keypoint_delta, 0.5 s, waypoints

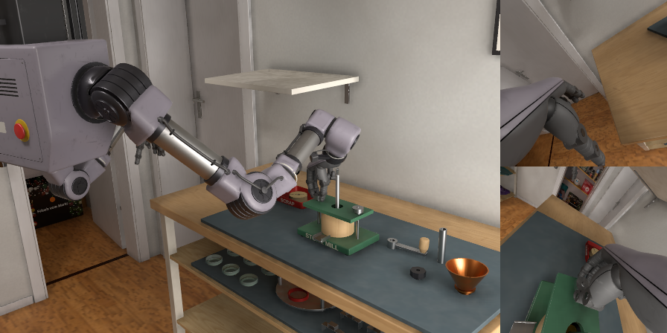R 168 516 1327, 0 100 0, -37 0 93, 20, tips 15 30 124, 22 65 125, 5 65 125, -11 40 64, -27 38 57. L -385 491 1715, 0 100 0, -57 0 -82, 96, tips 15 12 123, 26 -105 124, 5 -106 125, -16 -106 122, -40 -102 103. Base. Camera 641, -2 30 95, 100 5 0

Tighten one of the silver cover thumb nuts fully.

R501500501486500512512500488t504533486i499483494m500484493r500500495l500501496 L500500500 B500500500
